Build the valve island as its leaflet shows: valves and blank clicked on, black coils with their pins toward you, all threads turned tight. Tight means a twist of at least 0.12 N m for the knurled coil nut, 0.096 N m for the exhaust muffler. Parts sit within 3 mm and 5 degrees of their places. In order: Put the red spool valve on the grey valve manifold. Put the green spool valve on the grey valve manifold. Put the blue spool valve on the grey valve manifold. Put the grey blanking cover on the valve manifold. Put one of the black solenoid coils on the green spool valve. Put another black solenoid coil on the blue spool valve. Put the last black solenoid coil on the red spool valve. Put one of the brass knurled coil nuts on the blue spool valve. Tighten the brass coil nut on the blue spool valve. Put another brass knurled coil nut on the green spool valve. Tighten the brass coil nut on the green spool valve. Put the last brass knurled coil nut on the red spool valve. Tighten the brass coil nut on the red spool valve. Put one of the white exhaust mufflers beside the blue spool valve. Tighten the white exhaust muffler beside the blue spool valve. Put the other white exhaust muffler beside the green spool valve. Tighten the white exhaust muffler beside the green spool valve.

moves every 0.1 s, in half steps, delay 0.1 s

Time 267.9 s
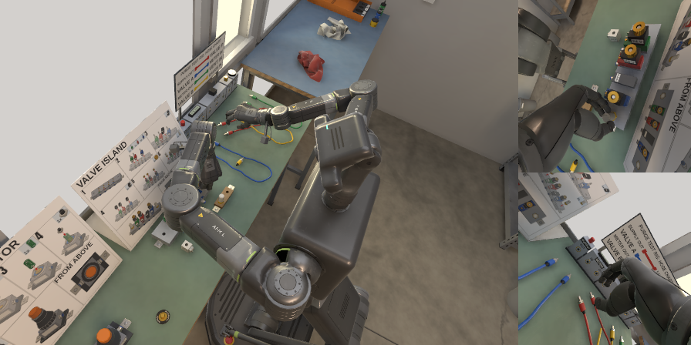C552 R515740487468588536410461516029t514525624i524568626m506568625r490540566l479539559e624677478 L489751422484594530454466582018t517469624i523437625m506436625r490457556l478459551e482687355

L504498500500406500500
L504498500500390500500t499499499i500501500e492512487
L502498501500386500500t500498499
L502498501500384500500
L501498503500384500500e481508474
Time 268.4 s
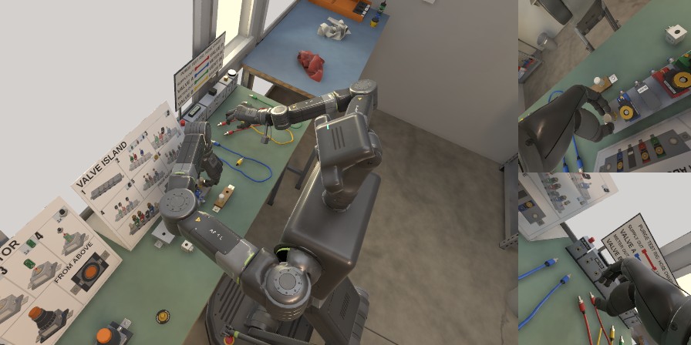C552 R515740487468588536410461516029t514525624i524568626m506568625r490540566l479539559e624677478 L489751422467594508408466521020t515471624i523437624m506435625r490457556l478459551e480691351

L501496503500386500500t501497499
L498496503500386500500
L498498503502384501500t502496499e478498467
L498498503502384501500
L497498501502388501500
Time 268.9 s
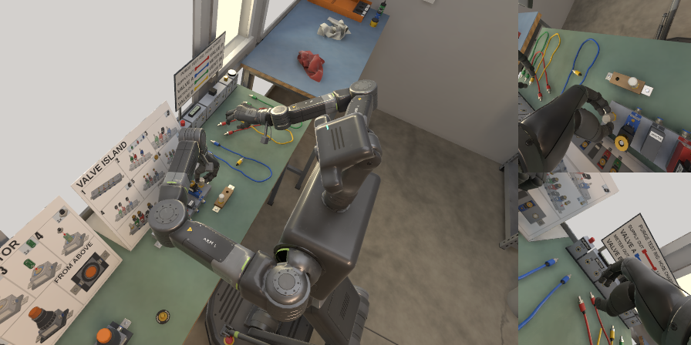C552 R514740487468588536409461516029t514525624i524568626m506568625r490540566l479539559e624677478 L489751422475594476433465435019t516470624i523437624m506435625r490457556l478459551e475691343

L496498500502386501500t501497500
L496498500500386500500t501497500e490488486
L496498500500386500500
L494496498500386500500
L493498496502384501500
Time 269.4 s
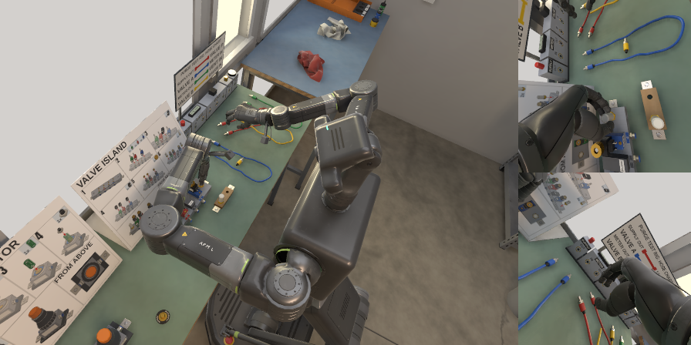C552 R515740487468588536410461516029t514525624i524568626m506568625r490540566l479539559e624677478 L489751422506594466517465408017t517468624i523437624m506435625r490457556l478459551e472689340

L493498496502386501500t500499500m500501500e505496510
L494498494500388500500e510498518
L496496495500404500500i499501500e511500519
L499498494500428500500t498501501i500497501m500502501r500502510l501502509
Lm500504501
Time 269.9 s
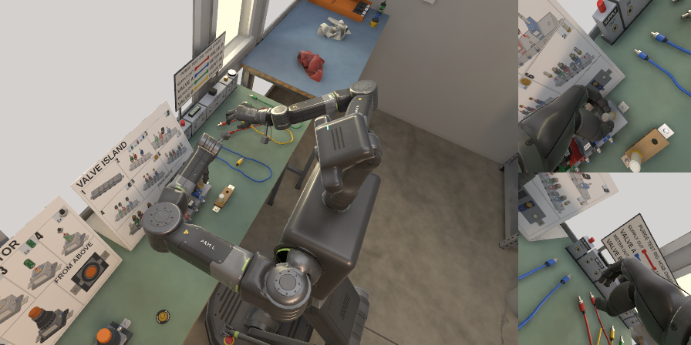C552 R515740487468588536410460516029t514525624i524568626m506568625r490540566l479539559e624677478 L489750422530594484583466456017t517468624i523437625m506435625r490458556l478459551e474690342

L499498497500498500500t499500500i501499500m500500499
L503498499500526500500t500492497i500504499m500503498r500500501l500500501
L503498499500546500500t501488496i499506498m500504497r500500497l500500497
L503498502500572500500t500492498i499504500m500504499l501500497
L505498503500596500500t500492497i499503499m500505498r500500497e494494491
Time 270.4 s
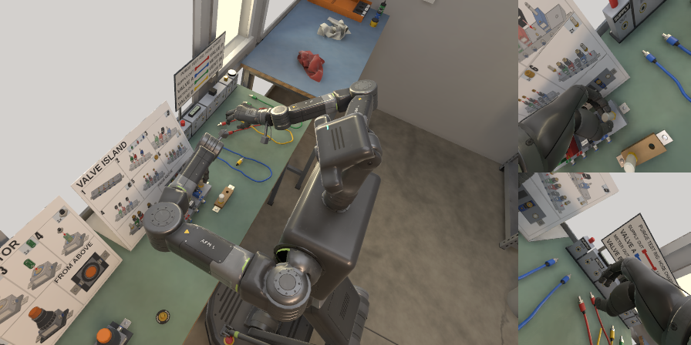C552 R515740487468588536410461516029t514525624i524568626m506568625r490540566l479539559e624677478 L489751422526594478573466440015t516467624i523437625m506436625r490460563l479461557e473690341

L506498502500608500500t500490497i500504499m500506498r500500497l501499498
L507498500500612500500t500487496i500505498m500507497l500500498
L507498500501612498500r500500497l500500498
L508498498501612498500t500486496r500500497l500500498e503500509
L508498498501610498500l500499498
